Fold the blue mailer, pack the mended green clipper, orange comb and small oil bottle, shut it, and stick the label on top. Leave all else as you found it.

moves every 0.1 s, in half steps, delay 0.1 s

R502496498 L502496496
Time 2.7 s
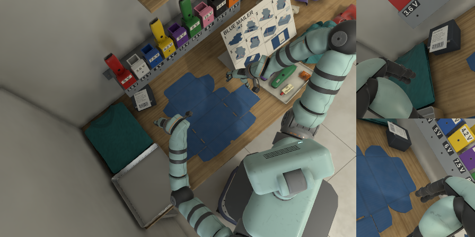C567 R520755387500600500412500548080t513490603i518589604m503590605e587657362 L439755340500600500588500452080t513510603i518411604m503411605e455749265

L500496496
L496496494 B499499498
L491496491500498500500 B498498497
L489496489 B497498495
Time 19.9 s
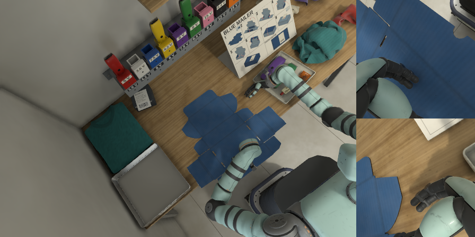C567 R536802391425526439479578559045t513511604i517568605m504568605e621779343 L516804314440579486441445442064t513499604i518422605m504422605e489772249

hold
hold
hold
hold
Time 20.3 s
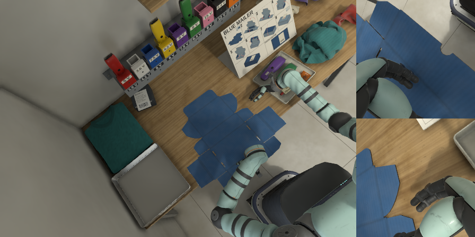C567 R539802387425526439479578559044t513511604i517568605m504568605e623778341 L519803311440579486441444442064t513499604i518422605m504422605e491772247

hold
hold
hold
hold
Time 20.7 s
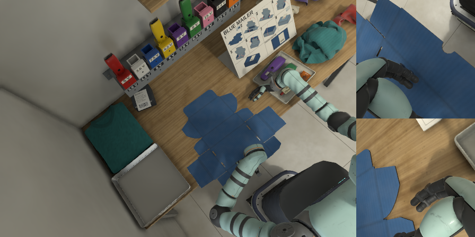C567 R540801386425526439479578559044t513511604i517568605m504568605e624779340 L519803310440579486441445441064t513499604i518422605m504422605e491772247

hold
L498516498500498500500
R500496494 L496532494
R483504487 L498530496500498500500
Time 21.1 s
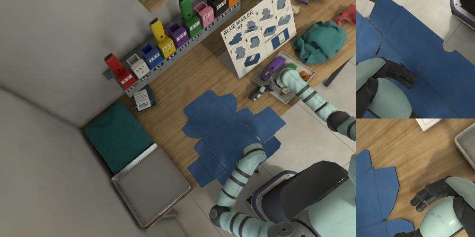C567 R539802387425526439479578559044t513511604i517568605m504568605e623779340 L518805311440579485441444441064t513499604i518422605m504422605e491773246

R462514481500498500500e485490507 L500520498
R452516476e485486509 L500510498
R452512472e485486509 Li501498500
R451504466e487486509
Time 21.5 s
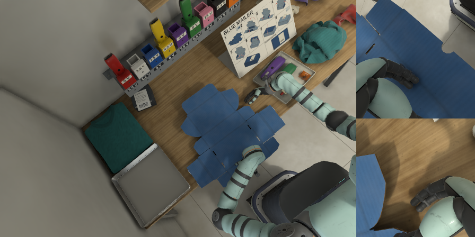C567 R532805383426526438479578559044t513511604i517568605m504568605e621777341 L518810310441579485442445441064t513499604i518423605m504422605e493775244

R453500464e482488505
R451498462e478488504
R451498462e479484508 L500496500
R470498476e487488507 L500480502
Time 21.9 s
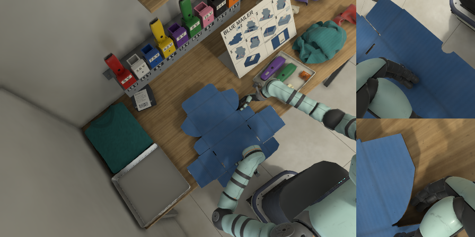C567 R521806376426526438479578559044t513511604i517568605m504568605e617775342 L518810310440579485442445441064t513499604i518423606m504422605e493775244

L499462508
R502496498 L489464537
L480474568e507484556
L475486580e517488561
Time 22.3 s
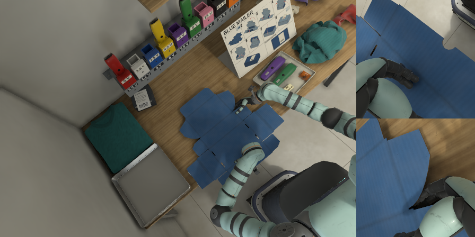C567 R517806373426526439479578559044t513511604i517568605m504568605e616774343 L517805314440579485442445441065t513499604i518421605m504422605e492772249

Ri501499500 L474498576i500501500
L481512556
L488522529
Ri500499501 L493526511
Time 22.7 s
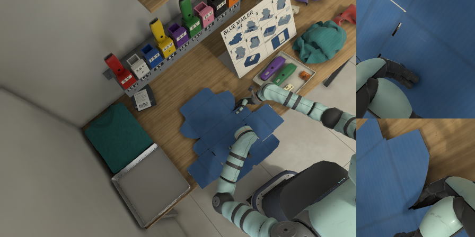C567 R517806373426526439479578559044t513511604i518568605m504567605e616774343 L511805330441579484442444441065t513499604i518422605m504422605e495770259

R502492496502498502500 L496526500i499497500
R509470487511496509500i500496500 L496522496
R518448474519494516500i500493500 Li499491499
R527444464526490522500 Li500488499
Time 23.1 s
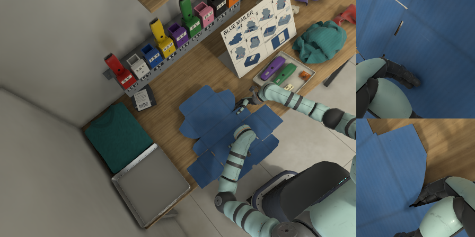C567 R518803372426526438476575561047t513511604i518572606m504570606e618775342 L512808332441580486441446441060t513499604i517430606m504422605e496771260

R532450455530488524500i499492499m500496499 Li500485499
R536462449530488526500 Li501483498
R539474443530488528500i500494499m500494499 Li501482498
R541486442528490526500m500494499 Li501480498m500498501
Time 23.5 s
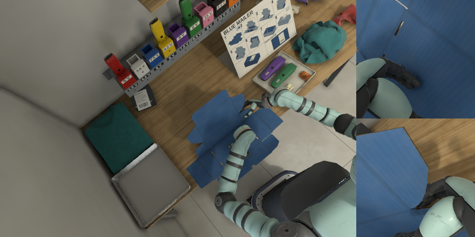C567 R525794363426527439459555573045t513511604i518567605m503571606e631783337 L511808332442580486441446440060t513499604i517431605m503423605e496771259

R538496445522490520500m500493499 Li501479497
R523500464513494511500i500500501m500493499 Li502478497
R505502490502498502500i500503500 Li502477496
R491514513495504488500i500503500m500490498 Li502475496
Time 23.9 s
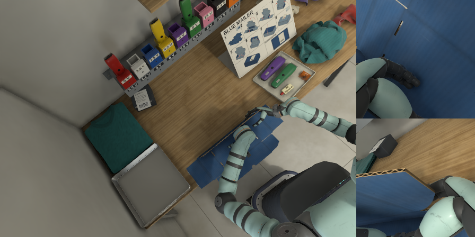C567 R533792352425527439448535578045t513511604i518565605m503572606e642790328 L511808332441580486441446440061t513499604i517429605m503422605e496771259

R486528529492510477500m500489498 Li502474495
R487538535490516471500 Li502473494
R491540537489520469500m499496499 Li503472493m500500499
R505538540490516477500m499498500e482496505 Li503471492m500501499
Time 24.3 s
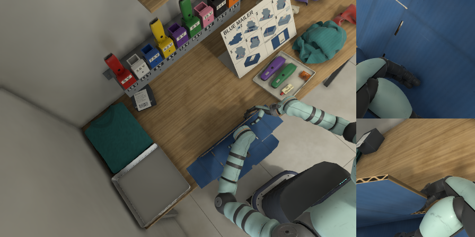C567 R531797357425534443459544580042t513511604i518567605m504564604e638788331 L511808332441580486441446440062t513499604i517428606m503421606e496771259

R519532541493510491500m499499500e502500502 Li503470491
R529522534494506500500m499500500 Li503469491
R532510521497502506500m499500500 Li503468491
R531490491500500502500m499501500 Li503468491
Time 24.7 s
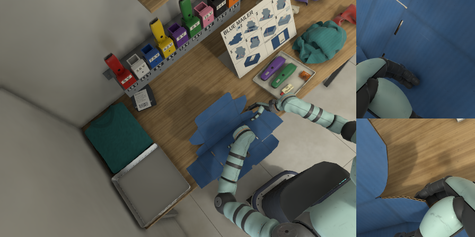C567 R534804365424537447469552580042t513511604i518567605m503564604e638788332 L511808332442580486441446440062t513499604i517428605m503422605e496771259

R525474464502500496500
R508470451501502490500 Li503467490
R486472451503502486500m501500500
R466478457502502482500t500505500i500496500m501499500
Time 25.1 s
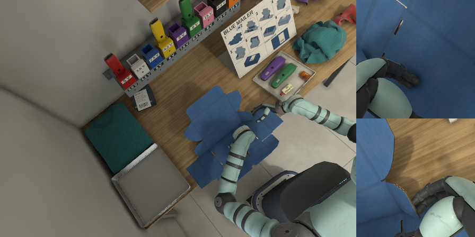C567 R540801359424539448471551581043t513511604i518569605m502566605e644789329 L511808332441580486441446440062t513499604i518427605m503422605e496771259

R455484466502504482500t500508500i500494500 Li503467489
R444492479501504482500m500498500 Li503466489
R439498489501504484500t500507499i500494499m500497500e433478518
R440506499499504486500t500497500i500499500m500500501e442472527 Li503466489
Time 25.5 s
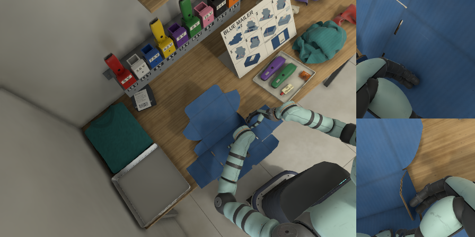C567 R531798351429550451480553582035t513517604i518565605m503565605e633788330 L511808332441580486441446440063t513499604i518426605m503422605e496771259

R445516509497506486500e449466534 Li503466488
R451526516497506488500i500502501e454466532
R459530519497506490500e462472521 Li504465487
R477520514498504494500i500502500
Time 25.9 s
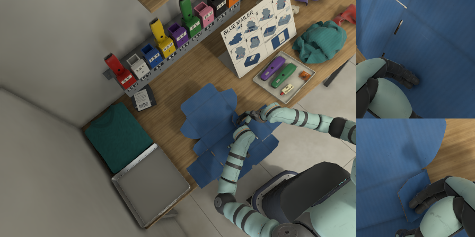C567 R519801352432556453489556582036t513515604i518563605m503564605e621781336 L511808331441580486441446440063t513499604i517426605m503422605e496771259

R495502506500500498500
R512478499510486505500 Li503464487
R528460494521470510500
R537458485525464510500
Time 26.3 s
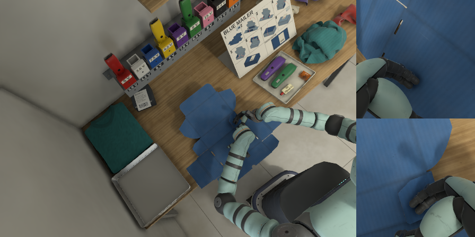C567 R517802353434558452488554583037t513514604i518564605m503564605e620779338 L511808331441580486441446440063t513499604i518426605m503422605e496771259

R545468480525464510500 L500516500
R550478476525464512500 L500506500
R558488469527466512500t500498500i500501500m500502500 L500494502
R573500462533472513500 L502488502
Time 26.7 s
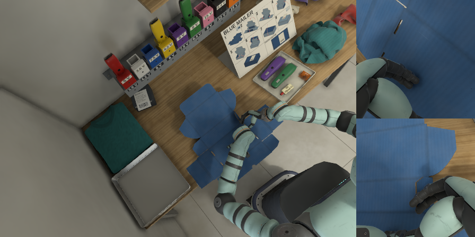C567 R526795348443563448461535585037t513514604i518565605m503564606e632780342 L510807331441580486441446440065t513499604i517422606m503422605e496770259

R586508451540478517500t500497500i500502500m500503500 L500486500496500502500i504479489
R587512439540480519500i500502500 L483488507485500493500i503493495
R580518429542484521500 L465490517475500484500i499512507
R564530424542492525500 L467494517472500480500i497525511
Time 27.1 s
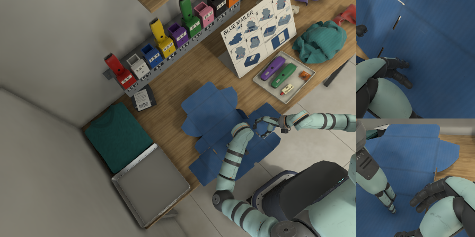C567 R544797339444571457443505582042t513512604i518566605m503567606e654785335 L509804333443580482439444443080t513499604i521392594m503422605e495768262

R548540424543502529500 L481500512476500482500i497526510
R536552421545506532500 L490512505487500489500
R528556421543504531500 L498522498496500496500i499509501
R516538447526502518500 L500524496
